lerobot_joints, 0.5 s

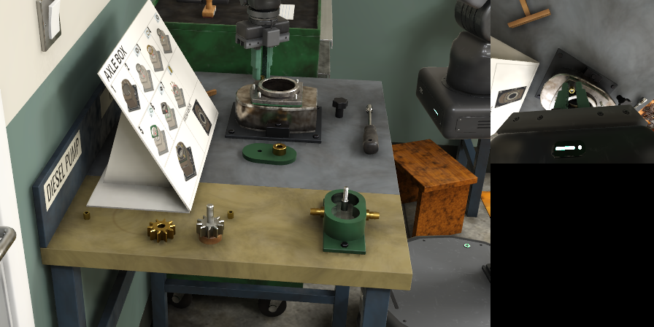R joints -17 43 78 0 59 81, 600 93 950, 0 0 -100, -90 -44 0, 14. Torso joints 475. Base. Camera 774 1700 1608, -8 -87 -48, -100 8 2
{"j1.pos": -16.8, "j2.pos": 43.4, "j3.pos": 77.6, "j4.pos": -0.3, "j5.pos": 58.7, "j6.pos": 80.8, "grip.pos": 13, "t1.pos": 475.4, "forward.pos": 0.0, "left.pos": 0.0, "turn_left.pos": 0.0}

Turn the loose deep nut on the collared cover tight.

{"j1.pos": -15.8, "j2.pos": 44.6, "j3.pos": 75.4, "j4.pos": 0.0, "j5.pos": 60.0, "j6.pos": 79.7, "grip.pos": 12, "t1.pos": 475.5, "forward.pos": -0.2, "left.pos": 0.4, "turn_left.pos": 0.0}
